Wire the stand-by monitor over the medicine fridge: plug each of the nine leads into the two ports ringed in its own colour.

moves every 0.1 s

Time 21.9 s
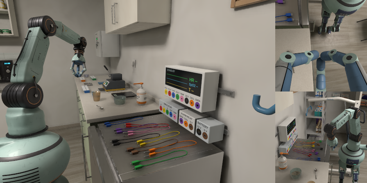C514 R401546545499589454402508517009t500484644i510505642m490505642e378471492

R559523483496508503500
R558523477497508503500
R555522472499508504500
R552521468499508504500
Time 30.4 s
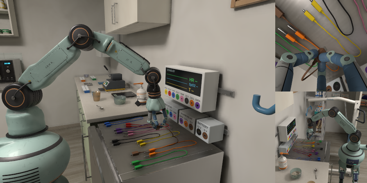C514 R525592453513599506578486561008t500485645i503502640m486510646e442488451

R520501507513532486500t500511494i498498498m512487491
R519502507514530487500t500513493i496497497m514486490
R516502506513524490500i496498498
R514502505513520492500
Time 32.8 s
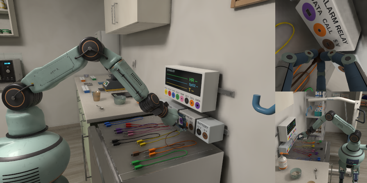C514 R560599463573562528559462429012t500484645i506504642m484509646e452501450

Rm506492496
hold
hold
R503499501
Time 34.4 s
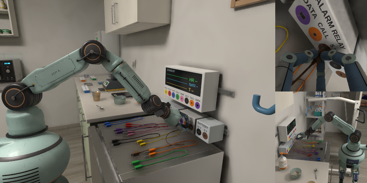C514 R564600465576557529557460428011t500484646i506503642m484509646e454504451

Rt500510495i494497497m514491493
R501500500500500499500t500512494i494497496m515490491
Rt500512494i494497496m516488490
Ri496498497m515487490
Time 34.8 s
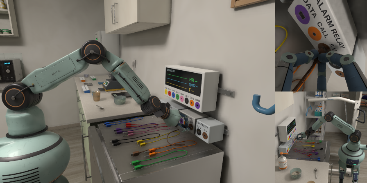C514 R564600464577557529557460428007t500485645i502501639m486510645e454504451

hold
Rt500513493i495497497m516486489
Rt500517490i491495493m521483485
R500500500t500518490
Ri491494493m522482484
Rt500514493i496497497m517485489
R502500500t500512494i498499499m514486491
R504500501
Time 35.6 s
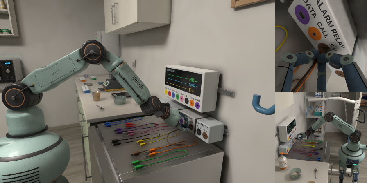C514 R564599464577556529557460428006t500485645i501501638m486510646e454504450

R505501502t500514492i496498497m517485488
R505501503t500516491i494497496m520483486
R506501503t500518490i492496495m522482484
R508501503
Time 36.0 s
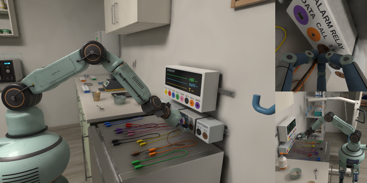C514 R565599465577557529557460428006t500485645i501500638m486509646e454505451

R508501503i493496496
R509501503
hold
hold
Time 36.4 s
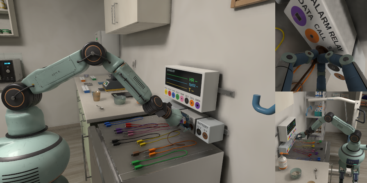C514 R566599465577557529557460428006t500485645i500500638m486509645e454506451

Ri492496494m524486484
hold
hold
hold
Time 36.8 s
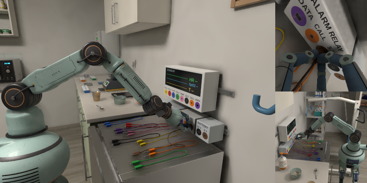C514 R566599465577557529557460428005t500485645i500500638m486509645e454506451

hold
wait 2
R503501501
R500500500t500514493i494496496m518488489
Rt500505498i498499498m506495497
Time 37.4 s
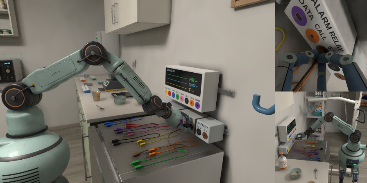C514 R566599465577557529557460428006t500485645i501500638m486510645e454505451

Rt500499500i501500500m499500500
Rt500497500i502501500m497501500
R501500500t500496500i504502501m497501500
hold
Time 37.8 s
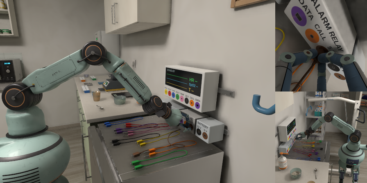C514 R566599465577556529557460428011t500482645i502501638m484511646e454505451

hold
Rt500498500i508504503m499500500
R499498500t500498501i511506506m498500501
R496492499t500497501i512507506
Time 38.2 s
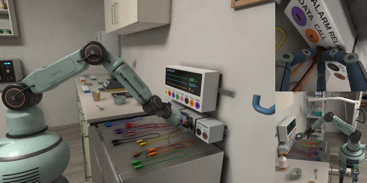C514 R566599465577556529557460428021t500479646i511506642m482511646e454505451

R492484496499499501500t500498501i508505505m499499500
R482480492495498503500t500503499i500501501m505497498
R474481490490496504500t500499500i503502502m501499500
R473487489485491506500t500504499i496498499m506497498
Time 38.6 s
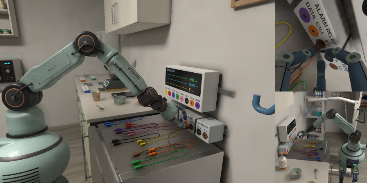C514 R557591462573562527562455435023t500479646i516509646m483510646e448495450

R477493489481488506500t500499501i503502501m498501501
R482497489480487506500
R485499491481486506500
R487499492483486505500i502501501
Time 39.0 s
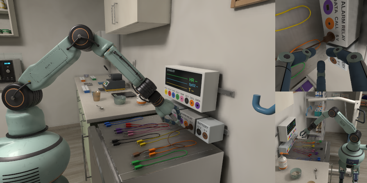C514 R549589457563575521576446464025t500479647i518510646m482510646e443489449

R487500493483485506500
R487500492482483507500
R486501491481481507500
R486501491482481507500
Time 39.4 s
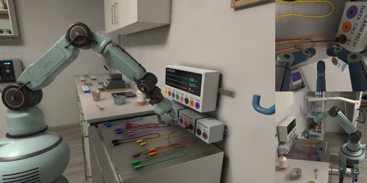C514 R543590454551585515586449499026t500479647i518511647m482510646e441487449

R487501491483481507500
R488501492484481508500
R488501492485479509500
R486501490484475511500
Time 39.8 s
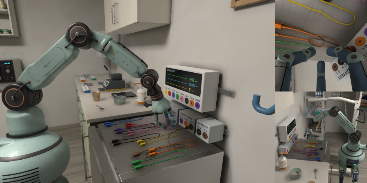C514 R537590450536593508585463537026t500479647i518511647m482510646e441487450

R484501489483473512500
R483502489484471513500
R483502490485470514500
R484502489487470515500
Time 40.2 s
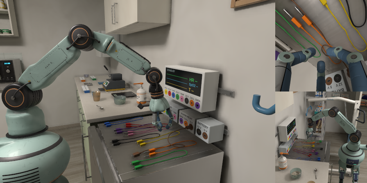C514 R529591445516599497563492577026t500479647i518511647m482510646e442489450

R484503489489470516500
R483504489490469518500
R483503489492469518500
R483504489494470519500
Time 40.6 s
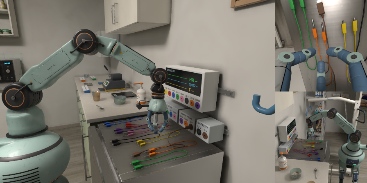C514 R521592440494599486520515597026t500479647i518511647m482510646e446493450

R484504490496472520500
R485504491497475518500
R488504492499479515500
R488504492500480515500
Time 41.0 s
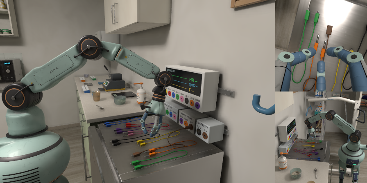C514 R515594436477595478483518597026t500479647i518511647m482510646e450499450

R487504492501479517500
R485505491502477520500
R484508490503475522500
R484510490505474524500
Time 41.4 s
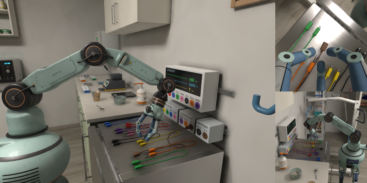C514 R508596432460586470448505585026t500479647i518511647m482510646e455506451

R484512490507475525500
R488516492507479523500
R491521494507482521500
R495525497506486516500
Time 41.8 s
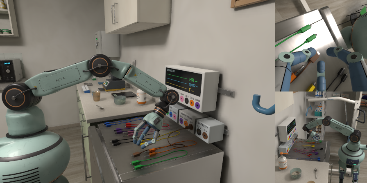C514 R502603427441572462425471560026t500479647i518511647m482510646e460518451

R498526499504491511500
R500516500502496506500
R500505500
hold
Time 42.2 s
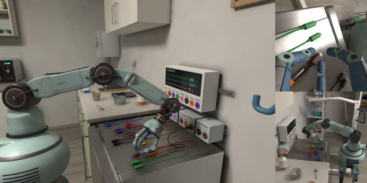C514 R502609427438568460425463554026t500479647i518511647m482510646e463528451

hold
hold
hold
hold
R497505506500502500500t500499500i501501500m499501500
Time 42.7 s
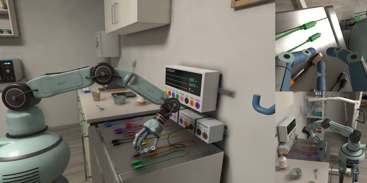C514 R502609427438568460425463555026t500479647i518511647m482510646e463527451

R495510511500503500500
R496514509500502500500t500499500
R499514504t500505500i496497500m504498500
R501510501
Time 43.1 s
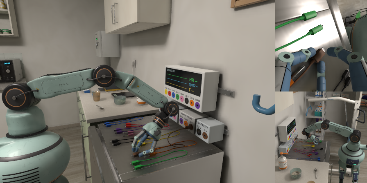C514 R500614431437568462426463557027t500479647i519511647m481511647e463530452

R501505500t500505500
Rt500505500i495497500
R500501501t500503499i496498498m504496498
Rt500508496i489494494m511492494
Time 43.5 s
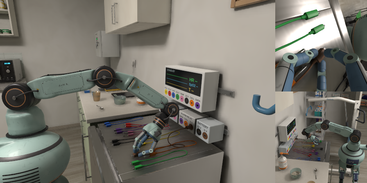C514 R500615431437568462426464557017t500484647i513507646m485510647e464531452

R500500500t500512493i484491490m518488489
R500493500t500511494i488493492m516489490
R500486500t500506497i499500499m507491495
R500483500t500507496i502501501m508489494
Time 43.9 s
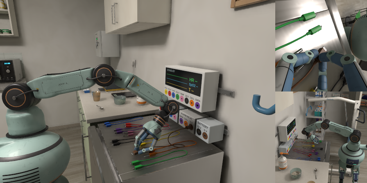C514 R500611431437568462426464557008t500485646i504502640m488511646e463529452

R500484500t500508496i501501502m509488494
R500489500i500501501m508487494
Ri499500500
hold
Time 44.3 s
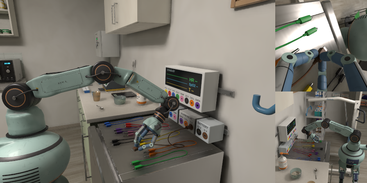C514 R500608431437568462426464557009t500485646i505503642m487510646e462526452

hold
R500486499497505494500
R502473500495511488500
R507472500493517481500m508487494
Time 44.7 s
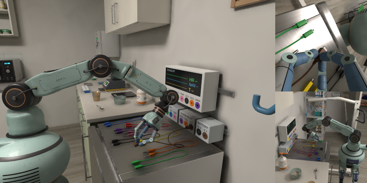C514 R501601431442574465429476567009t500485646i505503641m487510646e460519452

R513479501491522477500
R518486502491524476500
R520489501492526476500t500507496i501500500m505489495
R519492501494527477500t500507497i502501501m504489496
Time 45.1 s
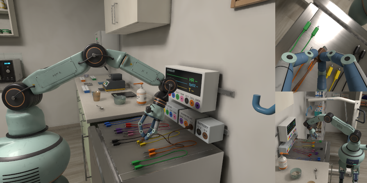C514 R509595432460588473457507590009t500484646i505503641m487510646e456508450

R518493501496526478500
R515495501498522482500t500506497i502501501m504491496
R513496501499519486500
R515497501500521485500
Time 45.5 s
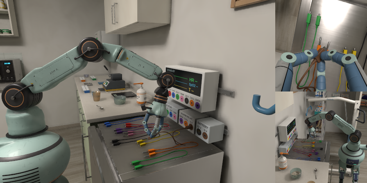C514 R517593433476595481493518598012t500484646i507504642m485509646e452501448

R517497502501525483500
R518497501502528482500t500507497m507491496
R519496501504530482500m506492496
R520497501506532482500
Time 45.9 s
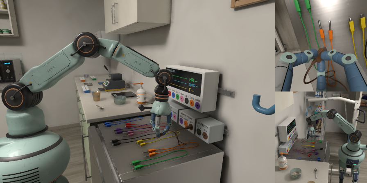C514 R525592433496600491539510592012t500484646i507504642m485509646e449496446

R520498502507532483500i499499499m507490495
R520499502509532484500t500509496i497498498m509489494
R519500501511531484500t500510496i495497497m511488493
R519500501512531485500t500511495i494497496m513487491
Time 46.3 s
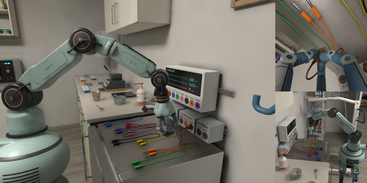C514 R534592434516599501574488567010t500484646i505502641m485509646e446493443

R519501502514530487500t500513494i494497496m514486490
R519501502516530488500m515485489
R518502501516528489500
R515501501514522491500i498499499
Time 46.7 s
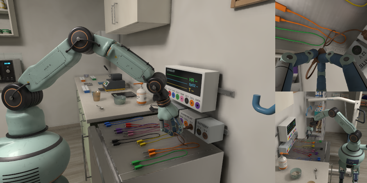C514 R543592435537592511590461518007t500484646i501501639m486509646e446492441

R512502501513519493500
R514502501515520493500t500511495i501500501m512486492
R517503502519523492500t500509496i503502503m509488494
R519504502522524492500t500510495i502501502m510487493
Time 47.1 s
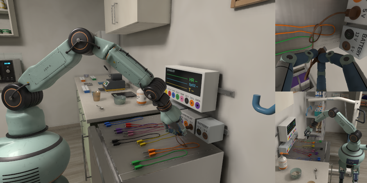C514 R549593436550585517586453483007t500484646i502501639m486509646e447493439

R520504503523523492500t500511495i499500500m512486492
R521504503524521493500t500513494i496498497m513485490
R521505503524520493500t500514493i495497496m514484489
R524507504521516493500
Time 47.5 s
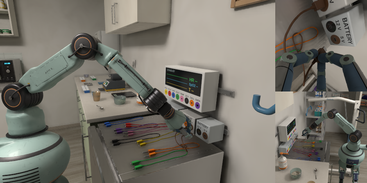C514 R560595437567570526566460436007t500484646i501501639m486509646e450498436

R525509505517511493500i498498498
R522509504510505495500
R517509503505502497500i499499500
R510505502t500512494i502501501m512486491
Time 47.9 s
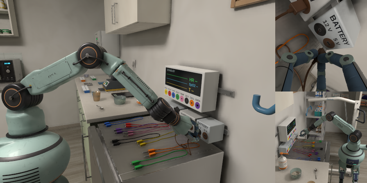C514 R569599439573562529559466426006t500484646i501500638m486509646e455507435

R503501501500500499500t500510495i505503503m509487493
hold
Ri501501501m509488493
Rt500506497i503502502m505492496
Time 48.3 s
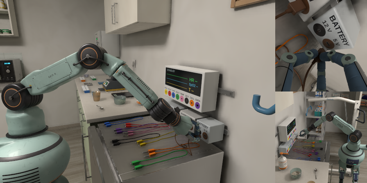C514 R569599439573562529559465427009t500484646i505503641m486509646e456508435

hold
hold
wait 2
R500500501
hold
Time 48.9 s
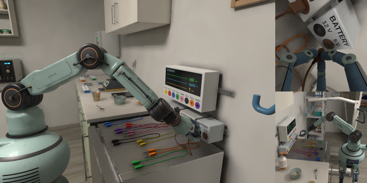C514 R569599439573562529559465427012t500484646i507504642m485509646e456508435

hold
hold
R504500501
R507500502
R509500503
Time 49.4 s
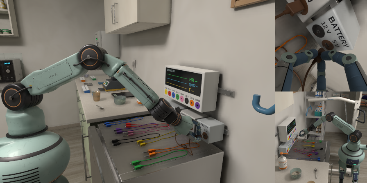C514 R571599439573562529559465427012t500484646i507504642m485509646e456509435

R508500503
R506502502
R504502500
R503502500
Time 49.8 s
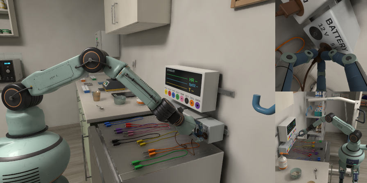C514 R573599440573562529559465427012t500484646i507504642m485509646e458512436

R502501500
R502500500
R502500501500500499500
R501500502501500497500
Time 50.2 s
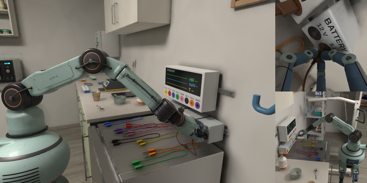C514 R574599440573562529558465427012t500484646i507504642m485509646e458512436

R500500501502500494500t500507497i499500500m508491495
R500499499502500495500t500508497i497498499m510490494
R501500499t500509496i496497498m512489493
Rt500511495i495497497m513488492
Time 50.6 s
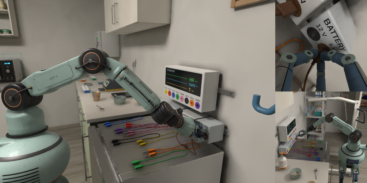C514 R574599440577556531556463426010t500484646i505503642m485508646e458512435

Rt500509495i498499498m511490493
Rt500511495i498499498m512488492
Rt500512494i497498498m514487491
Rt500513494i496498498m515486490
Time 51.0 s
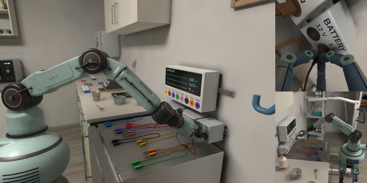C514 R574599440577556531556463426008t500484646i502501639m486509646e458512435

hold
hold
R501500500
R501500499t500518490i492495494m520483485
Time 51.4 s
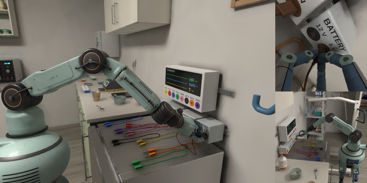C514 R574599440577556531556463426006t500484646i501500639m486509646e458512435

Rt500519490i491495493m522482484
R501500500
R502500501t500517491i493496494m519483486
R504501501t500519489i491495493m521482483
